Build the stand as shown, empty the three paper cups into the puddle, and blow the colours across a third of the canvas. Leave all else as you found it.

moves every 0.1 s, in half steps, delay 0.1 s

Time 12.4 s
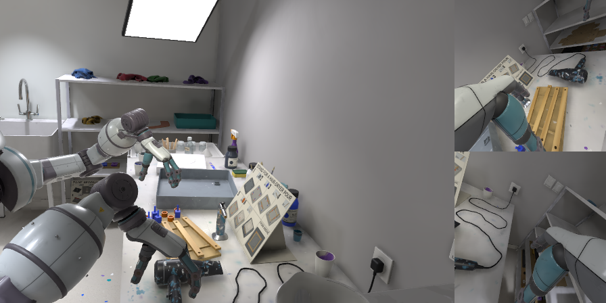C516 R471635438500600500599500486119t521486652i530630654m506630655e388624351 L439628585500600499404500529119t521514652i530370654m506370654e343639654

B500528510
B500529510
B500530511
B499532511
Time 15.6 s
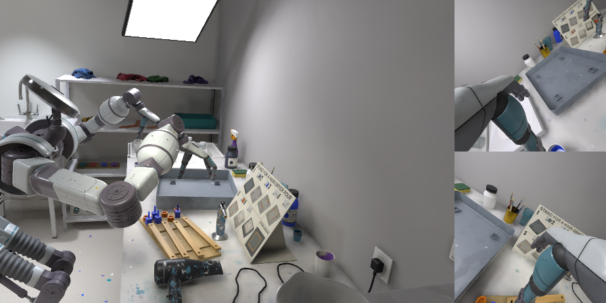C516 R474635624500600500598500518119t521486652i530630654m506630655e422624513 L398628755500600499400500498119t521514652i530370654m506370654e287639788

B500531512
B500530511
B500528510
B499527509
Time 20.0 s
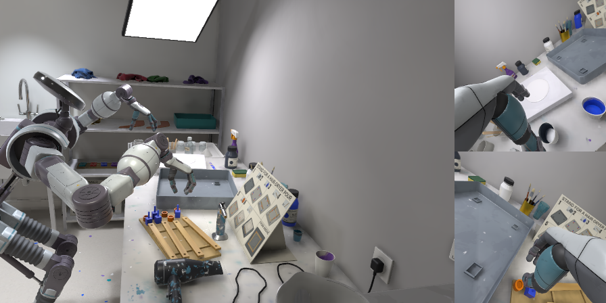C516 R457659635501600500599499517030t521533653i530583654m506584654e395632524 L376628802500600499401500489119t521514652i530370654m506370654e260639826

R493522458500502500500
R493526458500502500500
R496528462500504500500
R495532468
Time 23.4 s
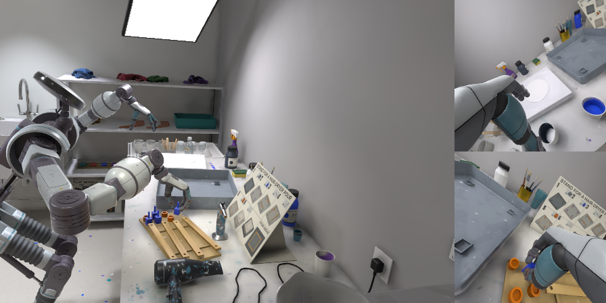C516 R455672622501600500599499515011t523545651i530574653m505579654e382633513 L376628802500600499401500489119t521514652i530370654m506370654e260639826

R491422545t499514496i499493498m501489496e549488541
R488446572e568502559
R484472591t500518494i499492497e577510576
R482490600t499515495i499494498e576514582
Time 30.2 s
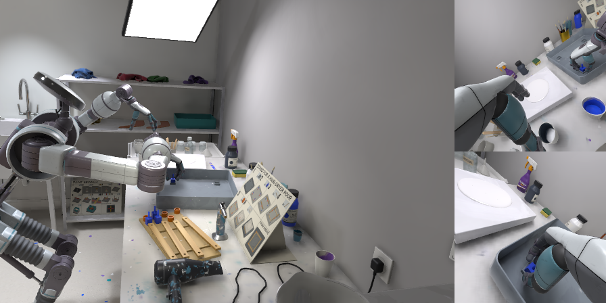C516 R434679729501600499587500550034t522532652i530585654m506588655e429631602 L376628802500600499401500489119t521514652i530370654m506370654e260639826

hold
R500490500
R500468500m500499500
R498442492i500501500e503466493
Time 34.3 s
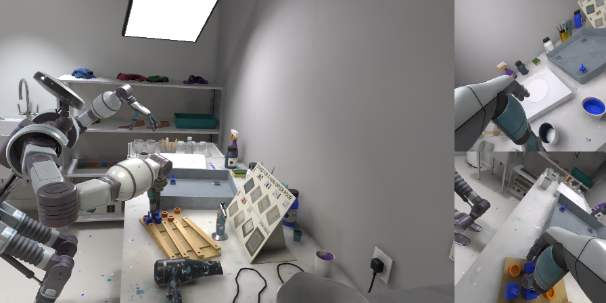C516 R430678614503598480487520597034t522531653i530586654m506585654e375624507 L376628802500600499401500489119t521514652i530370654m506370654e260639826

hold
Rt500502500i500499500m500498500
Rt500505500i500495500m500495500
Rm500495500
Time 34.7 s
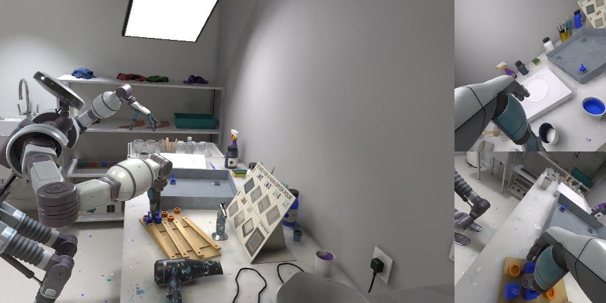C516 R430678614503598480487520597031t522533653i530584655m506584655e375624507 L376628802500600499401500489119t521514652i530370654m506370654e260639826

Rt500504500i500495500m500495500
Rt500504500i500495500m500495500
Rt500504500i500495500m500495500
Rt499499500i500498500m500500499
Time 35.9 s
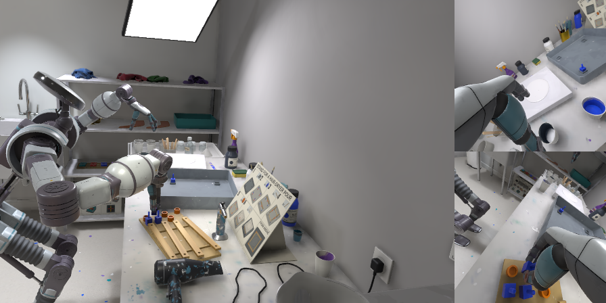C516 R430671614503598480487520597018t521539653i530578654m505578655e376623507 L376628802500600499401500489119t521514652i530370654m506370654e260639826

R514428556498510500500e555486540
R521454581498516500500e568496549
R526478595500518500500e574496562
R527492599502518500500
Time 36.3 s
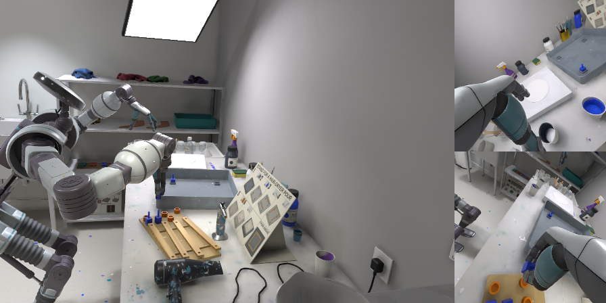C516 R434658628501598479495521598018t521539653i530578654m505578655e386620515 L376628802500600500401500489119t521514652i530370654m506370654e260639826

R525500599502518500500
R525504599500518500500
R524510597500522500500
R524522593502522498500e550502563
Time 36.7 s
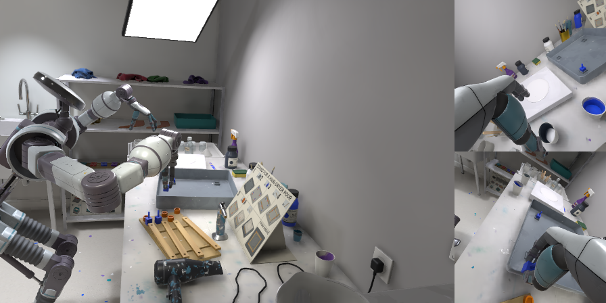C516 R440658652497598479510521597018t521539653i530578654m505578655e405621534 L376628802500600500401500489119t521514652i530370654m506370654e260638826

R520550576502514498500e537512551
R513572554e524528536
R508576527e510532516
R502562510
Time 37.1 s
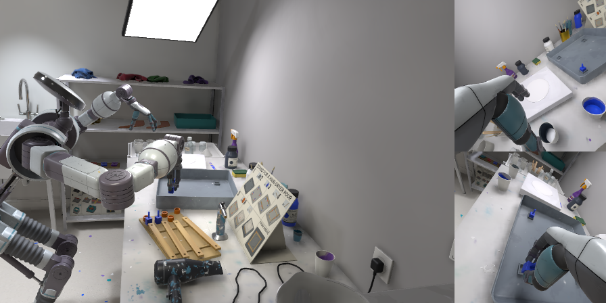C516 R443671664496598479517521596018t521539653i530578654m505578655e411625543 L376628802500600500401500489119t521514652i530370654m506370654e260639826

R498536500
R500512498
R500502498
hold
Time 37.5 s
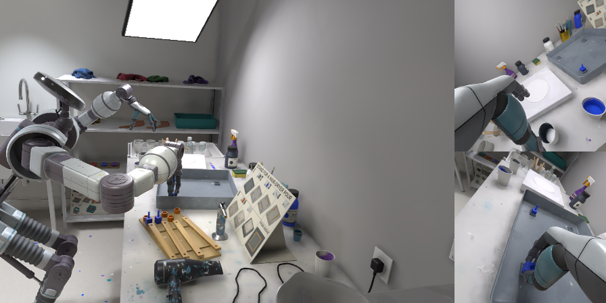C516 R443675664496598480517521596018t521539653i530578654m505578655e411627543 L376628802500600499401500489119t521514652i530370654m506370654e260639826

R500500500502498500500
R502502500502488502500
R504504497505478503500
R506506499505472503500
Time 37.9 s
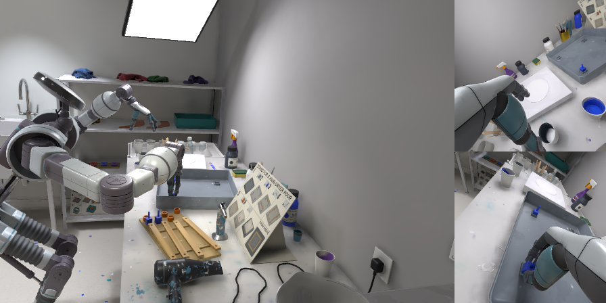C516 R443676664497598481508519598018t521539653i530578654m505578655e411628543 L376628802500600499401500489119t521514652i530370654m506370654e260639826

R506508499504474501500
R502510500502484502500
R500510500
R500510500
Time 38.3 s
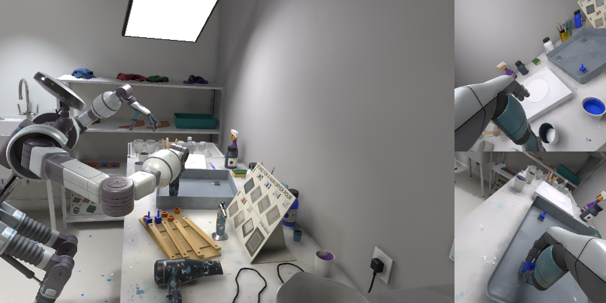C516 R444677664498599483495517598018t522539653i530578654m505578655e411631543 L376628802500600499401500489119t521514652i530370654m506370654e260639826

R500514500500500500500
R500516500
R502520498
R502500500
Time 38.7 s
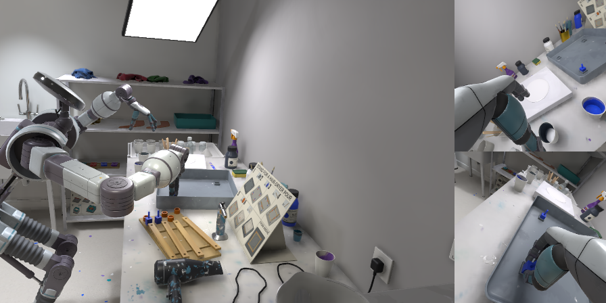C516 R444678664499599483495517598017t522540652i530578655m505578654e411631543 L376628802500600499401500489119t521514652i530370654m506370654e260639826

R502498498
hold
hold
hold
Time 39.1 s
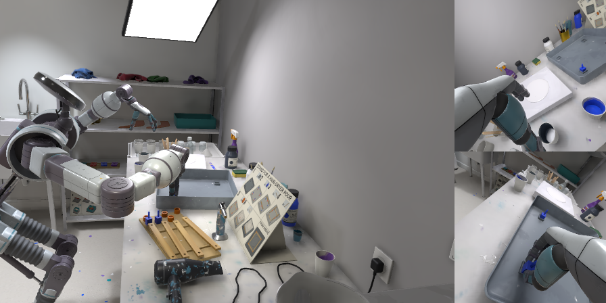C516 R444678664498599483495517598017t522540652i530578655m505578655e411631543 L376628802500600499401500489119t521514652i530370654m506370654e260639826

hold
R500502500
R500506500
R500510500
R500514500
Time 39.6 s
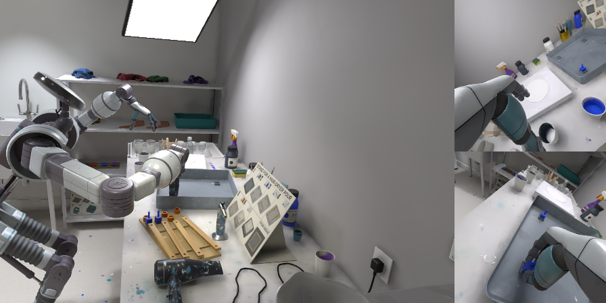C516 R444678664499599483495517598017t522540652i530578655m505578654e411631543 L376628802500600499401500489119t521514652i530370654m506370654e260639826

R500520502
R502502500
R502498498
hold
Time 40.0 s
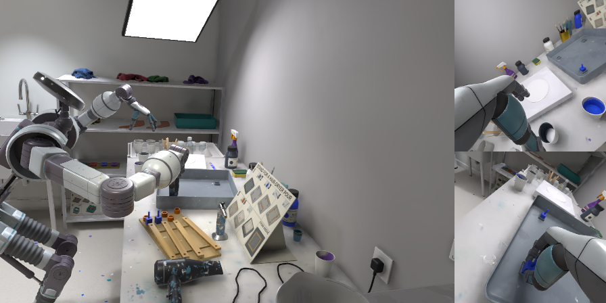C516 R444678664499599483495517598017t522540652i530578655m505577655e411632544 L376628802500600499401500489119t521514652i530370654m506370654e260639826

hold
hold
hold
R500490500
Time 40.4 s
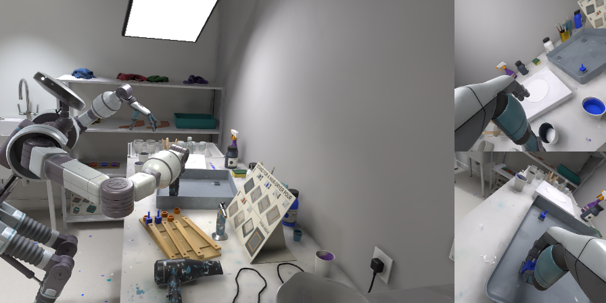C516 R444678664498599483495517598017t522540652i530578655m505577654e411632543 L376628802500600499401500489119t521514652i530370654m506370654e260639826

R500480498t503524492i499481493
R498484500
R498494500
hold
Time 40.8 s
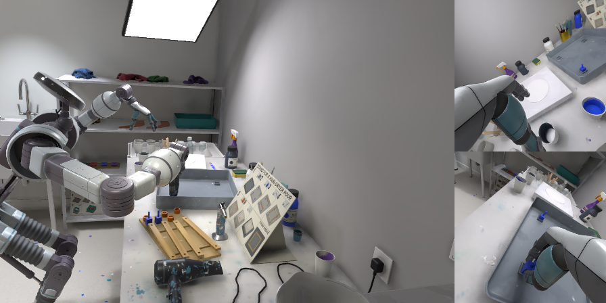C516 R444676664498599483495517598017t522539652i529577654m505577654e411631543 L376628802500600499401500489119t521514652i530370654m506370654e260639826

hold
R502502500504500501500
R502504498515500501500
R501506496521500502500
R501506494523498501500
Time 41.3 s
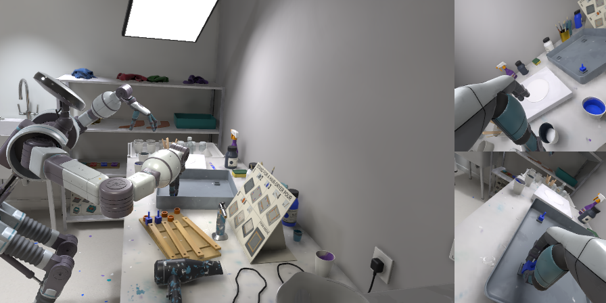C516 R444676664498599488495512599017t522539653i529577654m505577654e409632542 L376628802500600499401500489119t521514652i530370654m506370654e260639826

R499508496519498502500
R500510498
R500512502
R500512502
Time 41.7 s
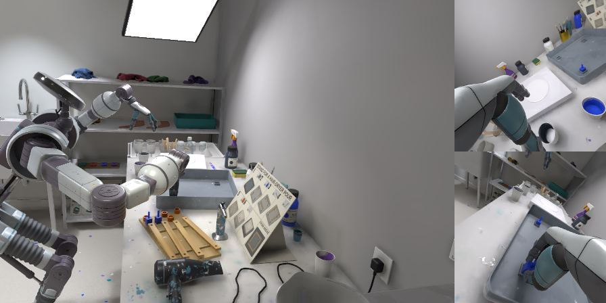C516 R444678664497600500494500600017t522539653i529577654m505577654e405636536 L376628802500600499401500489119t521514652i530370654m506370654e260639826

R500512500
R500512498
R500512498
Re500496498
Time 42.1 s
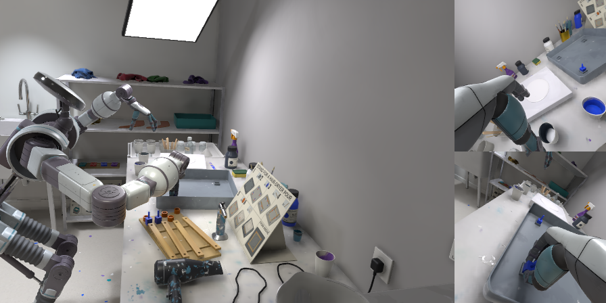C516 R444680664497600500494500600017t522539653i529577654m505577654e405637537 L376628802500600499401500489119t521514652i530370654m506370654e260639826

hold
hold
hold
hold
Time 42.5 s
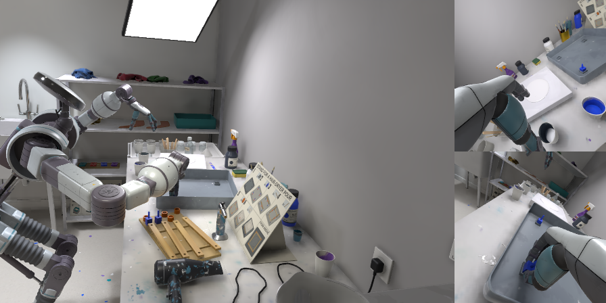C516 R444680664497600501494499600017t522539653i529577654m505577654e405636536 L376628802500600499401500489119t521514652i530370654m506370654e260639826

R500500500500500500500
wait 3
Rt502522493i500485495m501492497
Rt501509498i500493498m500497499
Rt500499500i500501500m500501500
hold
Ri500501500m500501500
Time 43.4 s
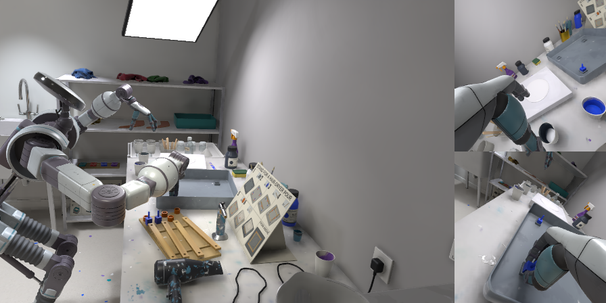C516 R444680664497600500494499600020t522537653i529578654m505577654e405636536 L376628802500600499401500489119t521514652i530370654m506370654e260639826

Rt500500499i500501500m500501500
Rt500499500i500502500m500503500
Rt500494500i500507500m500508500
Rt500490500i500509500m500511500
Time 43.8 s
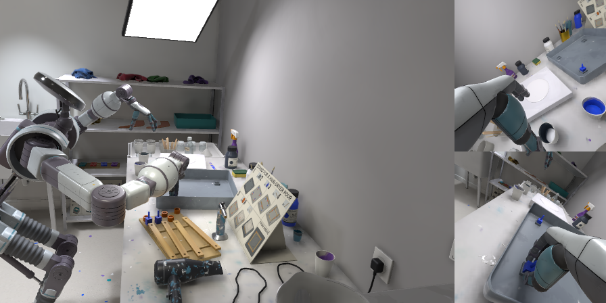C516 R444680664497600500494500600024t521536653i529580654m505580654e405636536 L376628802500600499401500489119t521514652i530370654m506370654e260639826

Rt500492500i500507500m501508500
Rt500496500m501503500
hold
R500498500
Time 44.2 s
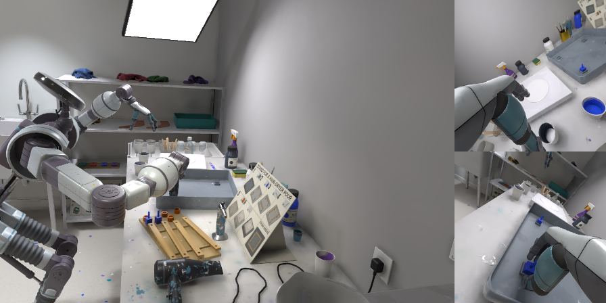C516 R444680664497600500494500600040t521527653i529588654m506588654e405636536 L376628802500600499401500489119t521514652i530370654m506370654e260639826

R500474500
R500440500
R500418500
R500418500498500500500e509464506
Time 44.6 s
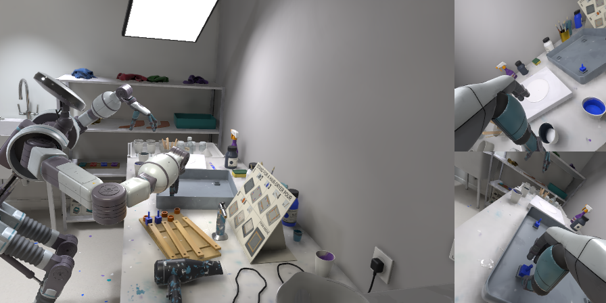C516 R444670664497600501494499600040t521528653i529588654m506588654e406633537 L376628802500600499401500489119t521514652i530370654m506370654e260639826

R500444500
R500478500
hold
hold
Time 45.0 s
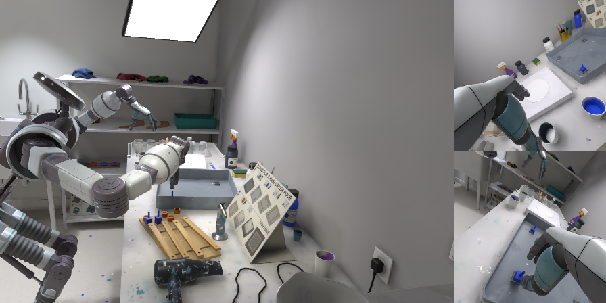C516 R444662664497600500494500600040t521528653i529588654m506588654e407629537 L376628802500600499401500489119t521514652i530370654m506370654e260639826

hold
Rt500497501i500505501m500497499
Rt500486503i498517503m500482488
Rt500472502i495528502m501468465
Rt500465498i493530498m502472451
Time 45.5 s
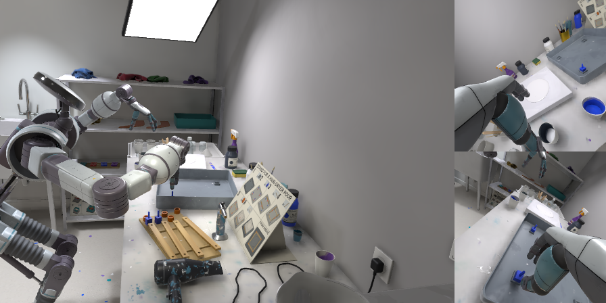C516 R444662664497600500494500600048t521519655i528599657m506577647e407629537 L376628802500600499401500489119t521514652i530370654m506370654e260639826

Rt500472496i494525495m502485454
Rm501499475
Rm501499489
Rm500499496
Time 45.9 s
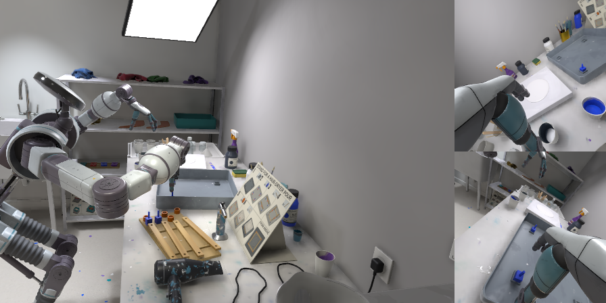C516 R444662664497600500494500600083t521488652i522628653m508555597e407629537 L376628802500600499401500489119t521514652i530370654m506370654e260639826

hold
hold
hold
R500484500t500508502i500490502
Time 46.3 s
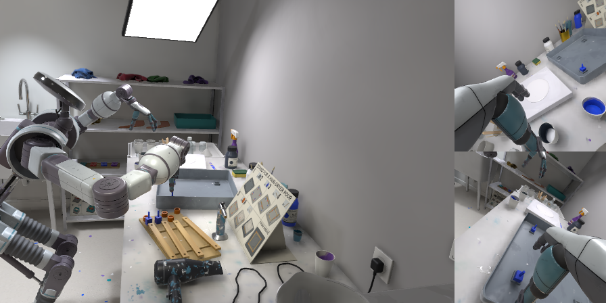C516 R444662664497600500494500600085t521486652i521629653m508554593e407629537 L376628802500600499401500489119t521514652i530370654m506370654e260639826

R499468496t500512502i500487502
R496464480500504500500t501514501i500485501
R490472461500506500500t500512500i500488500
R486486442500506498500t500510500i500489500
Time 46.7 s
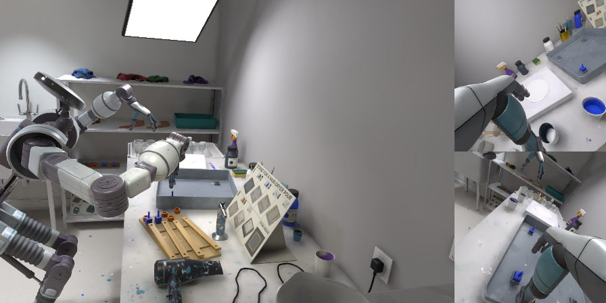C516 R443656660497600500497500600062t522501653i522613654m508554593e405627534 L376628802500600499401500489119t521514652i530370654m506370654e260639826

R484500432500508498500t500509500i500490500
R483508430500508500500t500510500i500489500e447492440
R484506432500508500500t500511500i500489500e445488442
R482506432500508500500t500510500i500489500
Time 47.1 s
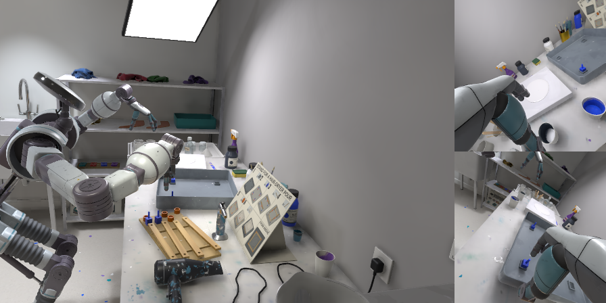C516 R439657645498600500502500600044t521513653i522599654m508554593e393625521 L376628802500600499401500489119t521514652i530370654m506370654e260639826

R482506432500508500500t500510500i501489500
R483506430500508500500t500509500i501489500
R483506430498508500500t500509500i500495500
R484506432498508500500t500509500i500496500
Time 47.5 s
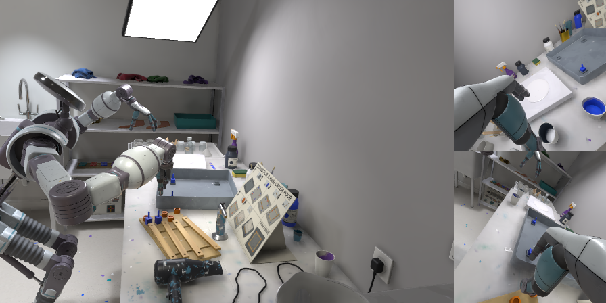C516 R435658630499600500509500600026t521524653i523587655m508554593e380624510 L376628802500600499401500489119t521514652i530370654m506370654e260639826

R482506432500508500500t500505499i500494499m500500499
R482508432500508500500t500499500i500499500m500501500
R483506430500508498500t500501500i500499500
R483506430500508498500t500504500i500497500
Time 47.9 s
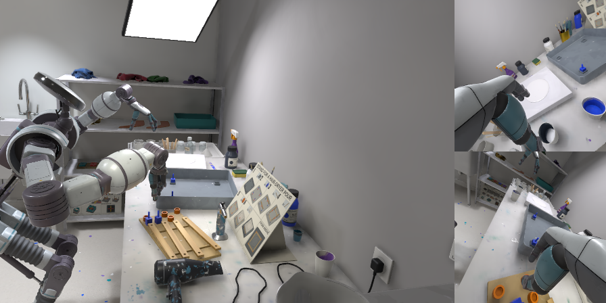C516 R432659617500600500514500599021t521528653i523585654m508554593e369622503 L376628802500600499401500489119t521514652i530370654m506370654e260639826

R484506432500510500500t501516497i502485497m500500497
R484510434498510500500t500502500i500501500m500499500
R483514438498508500500
R489524459m500500502
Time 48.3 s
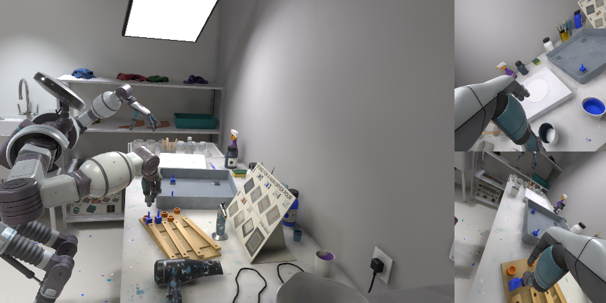C516 R428661603501600500521500598010t522536652i523579654m508554592e353618495 L376628802500600499401500489119t521514652i530370654m506370654e260639826

R497532484
R502524498
hold
hold
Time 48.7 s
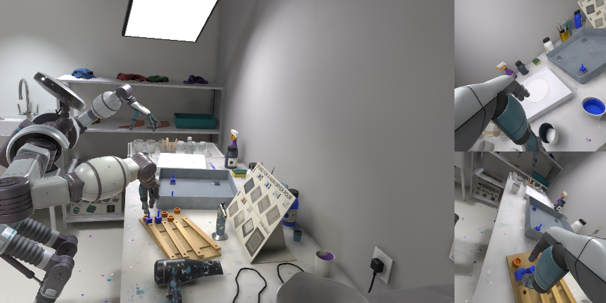C516 R428666599500600500522500598018t521531653i523585654m508554593e347616493 L376628802500600499401500489119t521514652i530370654m506370654e260639826

hold
R498512500t500503500
R498524498t500506500i500497500
R498530498
